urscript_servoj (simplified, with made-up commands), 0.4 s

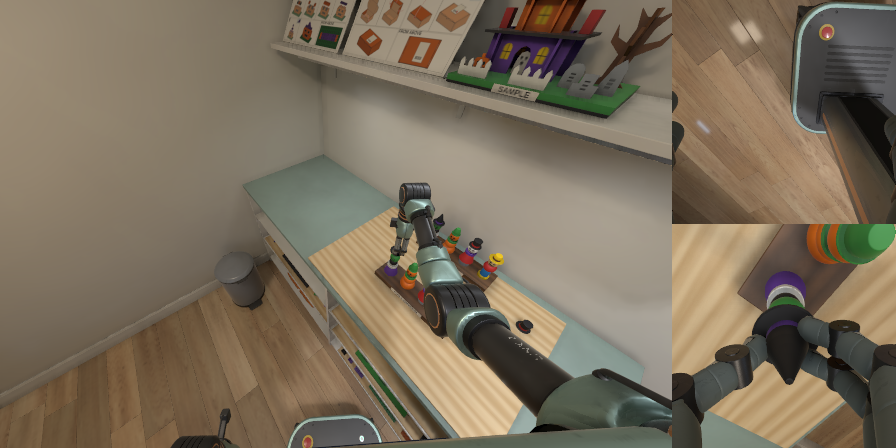R joints 42 2 60 1 -102 -166, 624 -253 985, 0 0 -100, -97 25 0, 17, tips 0 -18 145, 12 17 147, -12 17 146. L joints -52 4 121 2 -70 92, 125 250 806, 0 0 -100, -1 -100 0, 126, tips 0 75 145, 12 -74 147, -12 -74 147. Torso joints 850. Base. Camera 133 -4 1614, 70 -4 -71, -5 -100 0
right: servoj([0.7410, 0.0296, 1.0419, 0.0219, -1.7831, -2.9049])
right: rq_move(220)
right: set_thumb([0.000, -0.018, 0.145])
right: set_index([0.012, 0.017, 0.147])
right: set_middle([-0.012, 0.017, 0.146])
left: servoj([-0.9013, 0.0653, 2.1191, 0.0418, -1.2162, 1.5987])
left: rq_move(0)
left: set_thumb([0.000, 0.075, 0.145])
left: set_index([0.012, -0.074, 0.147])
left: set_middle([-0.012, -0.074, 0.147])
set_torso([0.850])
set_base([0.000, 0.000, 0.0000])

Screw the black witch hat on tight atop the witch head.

right: servoj([0.7339, 0.0294, 1.0142, 0.0218, -1.7480, -2.9049])
right: rq_move(252)
right: set_thumb([0.000, -0.006, 0.140])
right: set_index([0.012, 0.007, 0.143])
right: set_middle([-0.012, 0.008, 0.144])
set_base([0.000, 0.000, -0.0001])
